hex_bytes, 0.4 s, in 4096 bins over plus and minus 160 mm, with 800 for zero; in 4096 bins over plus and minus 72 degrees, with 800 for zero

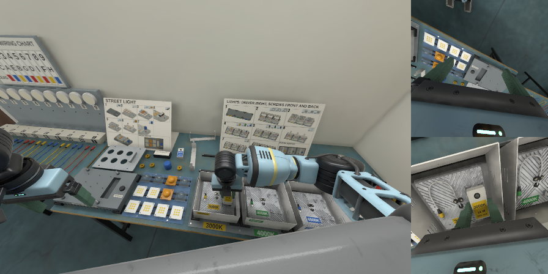R 95 575 270, 15 99 -2, 98 -15 -12, 35. L -368 371 149, 0 100 1, -99 0 -13, 110. Base. Head -8 42. Camera 637, 0 67 74, 100 0 0

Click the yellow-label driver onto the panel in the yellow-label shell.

7FB7D5900800800800FFF800800800800800800000800800800800800
